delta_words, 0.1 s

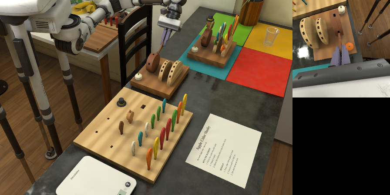R 97 715 1159, -30 79 -54, -88 -1 48, 5. Base. Camera 844, 1 68 73, 100 -2 0

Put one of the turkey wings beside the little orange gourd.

R up 1 near 2 close 5 B500500500
